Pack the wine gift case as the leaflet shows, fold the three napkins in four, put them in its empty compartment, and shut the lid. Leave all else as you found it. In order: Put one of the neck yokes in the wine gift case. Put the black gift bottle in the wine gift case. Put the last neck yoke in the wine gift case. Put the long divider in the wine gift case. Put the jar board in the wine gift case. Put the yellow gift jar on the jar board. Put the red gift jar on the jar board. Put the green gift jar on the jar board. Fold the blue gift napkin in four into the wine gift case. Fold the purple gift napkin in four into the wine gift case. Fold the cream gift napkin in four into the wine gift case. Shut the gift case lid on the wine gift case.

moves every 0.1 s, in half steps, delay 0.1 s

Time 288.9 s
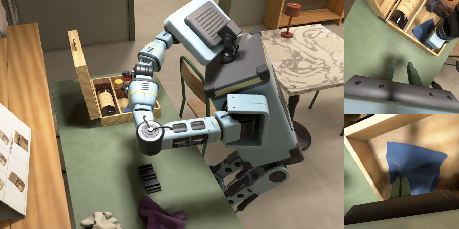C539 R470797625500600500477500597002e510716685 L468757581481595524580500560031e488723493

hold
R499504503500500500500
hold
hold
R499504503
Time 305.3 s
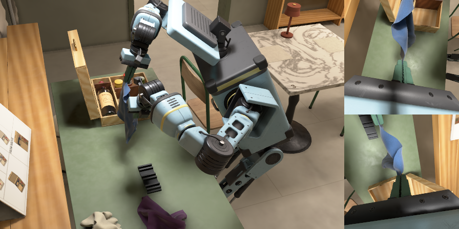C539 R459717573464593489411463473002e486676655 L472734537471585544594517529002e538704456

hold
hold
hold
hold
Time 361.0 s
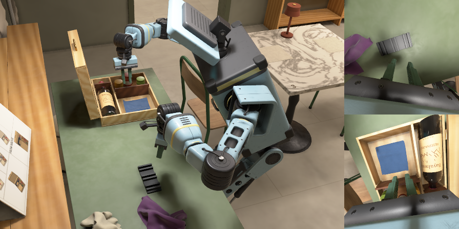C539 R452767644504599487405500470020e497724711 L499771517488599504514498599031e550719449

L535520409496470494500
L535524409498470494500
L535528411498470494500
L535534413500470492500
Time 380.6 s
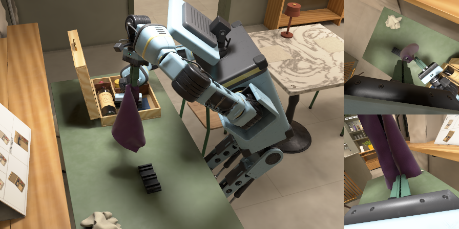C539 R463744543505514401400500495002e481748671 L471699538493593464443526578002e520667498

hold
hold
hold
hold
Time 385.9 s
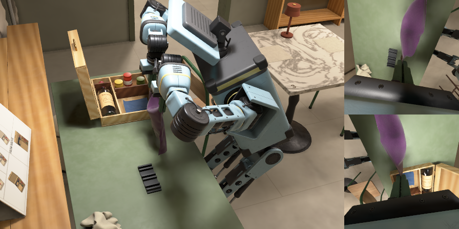C539 R484736593488599503406489467002e483683667 L497737549487599496594514530002e520690476

L500500500500502500500
hold
hold
hold
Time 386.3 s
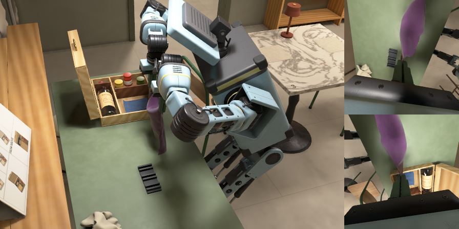C539 R484736593488599503406489467002e483683667 L497737549487599496595514529002e520690476

hold
hold
hold
hold
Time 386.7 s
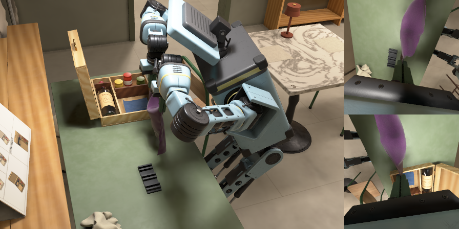C539 R484736593488599503406489467002e484683667 L497737549487599496595514529002e520690476

hold
hold
R500498504502498500500 L502502498
R500496508502496500500 L504506494
R500494512502494498500 L508512490
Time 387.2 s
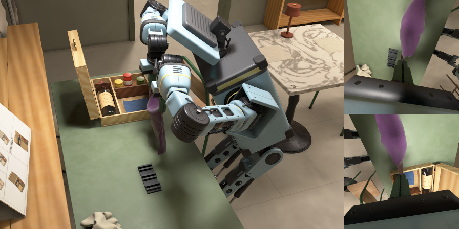C539 R484736593488599504407490466002e484683668 L498737548487599496595514529002e520690475

R502494516502494498500 L510514490
R502494512502496498500 L508510492
R500496508502496500500 L504506494
hold
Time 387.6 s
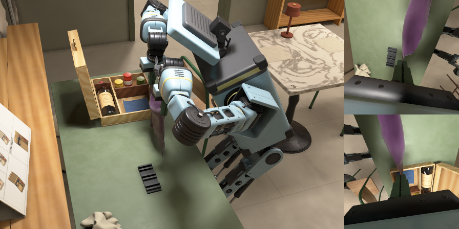C539 R484735596489599505408491462002e484683670 L499739547487599496595514529002e521692473

R500500502
hold
hold
hold
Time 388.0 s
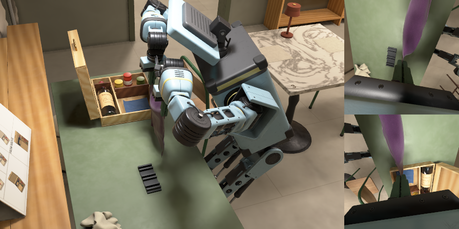C539 R484735596488599505408491462002e484683670 L499740546487599496595514529002e521692473

hold
hold
hold
hold
R488506500 L490504500500500502500
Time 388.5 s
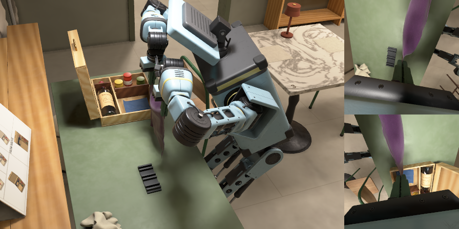C539 R484735596488599505408491462002e484683670 L499739546487599496595514529002e521692473

R476514500 L478508498
R464524501500500502500 L464514495498500502500
R454530497 L456520493498500504500
R452532493498500504500 L454524491498500506500
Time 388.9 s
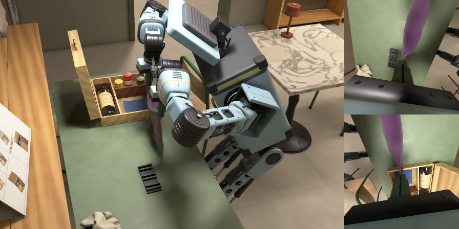C539 R478739596488599505408491462002e482687670 L493742546485599495594516529002e519694474

R454532489 L454526487498500508500e498510498
R454532485498500504500 L454528487498500508500
R452532485 L454530485498500508500
R454532485500500504500 L456532485498500508500
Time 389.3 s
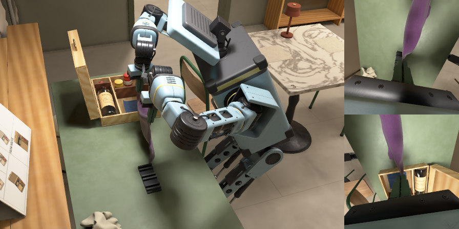C539 R467746594485599505408488462002e480692668 L483748543480598494593521529002e518698473

R456534483500500506500 L456534485498498508500
R458536485500500506500e494510480 L458536487498500508500
R458538487502500506500e494510476 L460538487498500508500
R458538487502500506500e492518476 L462536487496500508500
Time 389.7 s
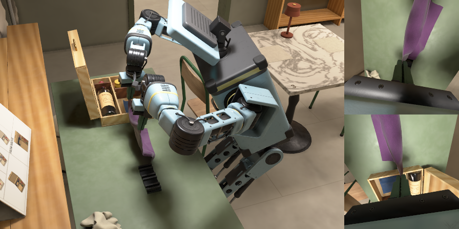C539 R457753590482598505409485462002e478695663 L474756540475596492592526529002e517703473

R460540487502502504500 L460538487496500508500
R460540487504502506500 L460538489498500508500
R458538487504500506500 L460536489498500508500
R458538485504500506500 L460536487498500508500
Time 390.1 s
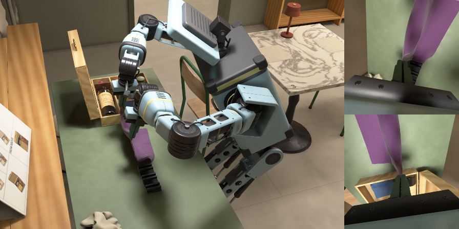C539 R448762588479597508409483463002e476700657 L465764537469595490590532528002e515707473

R458538487504502506500 L460536487498500506500
R458538487504500506500 L458534487498500506500e492516506
R458534487504500506500 L458532487498500508500e494514504
R462530489504502506500 L464530489498500506500e494514504
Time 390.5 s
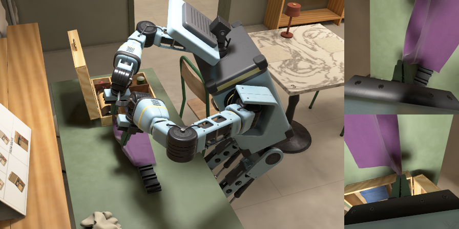C539 R439770585475596512409481462002e475705650 L456772534465593489589537528002e514711475

R470526488504502504500 L470526490498500504500e496512502
R476518490 L478516492500500504500
R482514494502500502500 L484512494500500504500
hold
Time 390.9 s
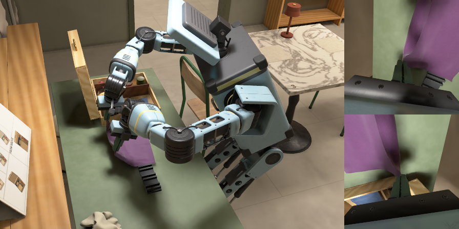C539 R432775583473595515409480463002e475709644 L450777532462592488588540527002e513714475

hold
hold
R500500500 L500500500
hold
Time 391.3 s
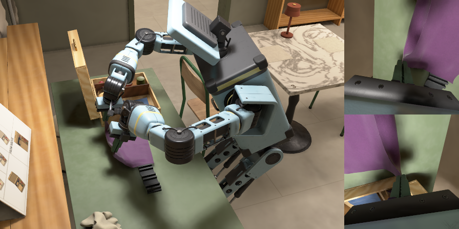C539 R431776582473595515409480463002e475709644 L449777532461591488587540527002e513714475

R500500500 L500500500
R510496502498500500500 L506500500500502500500
R522494506 L512500500500504502500
R534492508496498498500 L520500500498506502500
R544494509496498496500 L526502502498508500500
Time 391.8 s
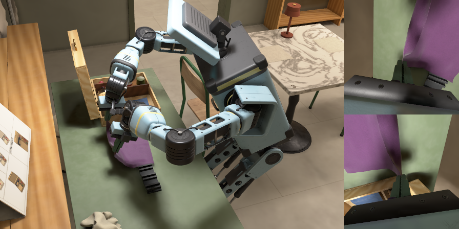C539 R436775583473595513410479462002e475707648 L451777532460591489588541525002e514714474

R546496509496500494500 L528502502500508500500
R544498507496500494500 L528504502500508502500
R542502507496500496500 L528510502500506502500
R542508507 L530514502500504500500
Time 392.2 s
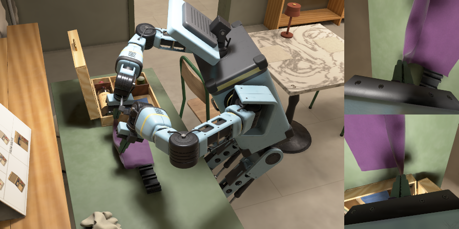C539 R446775585476597510409481463002e475706653 L458779533459591491588542519002e517715471

R540518507 L530520502
R538528507 L528528502
R536532507 L528530504e502510498
R534534508 L528528506e502508498
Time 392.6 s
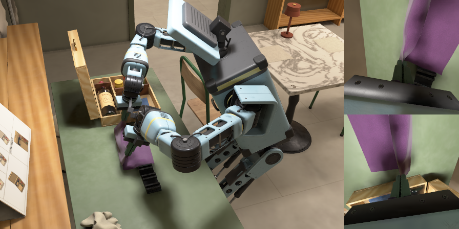C539 R454780586476597509409481463002e475708656 L464784533459591491589542519002e518717469

R534534508 L528524506
R532530508 L526524506
R528528506 L524522506
R522526506e500504498 L520518504
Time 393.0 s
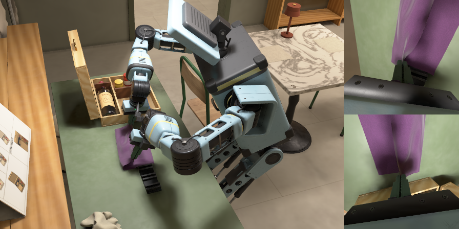C539 R461787588476597509409481463002e474711656 L470789534459591491589542519002e519720469

R516520504e500500498 L516514504
R510512502e500502500 L510510502
R508508502e498508504
Re500500500
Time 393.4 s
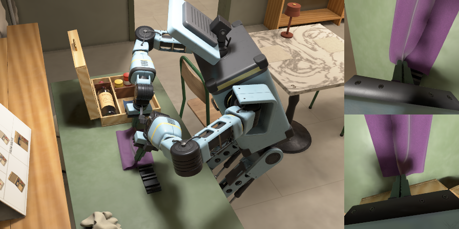C539 R464790588476597509409481463002e474712656 L472791535459591491589542519002e519722469

hold
hold
hold
hold
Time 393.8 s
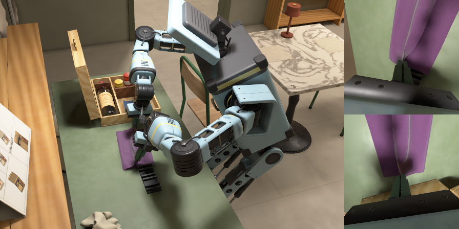C539 R464790589477597509409482463002e474712656 L472791535459591491589542519002e519721469

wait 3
R506502502 L506500502
R512504504500500498500 L512502504
R520508506500500494500 L516506506
R524512508502500494500 L518510506
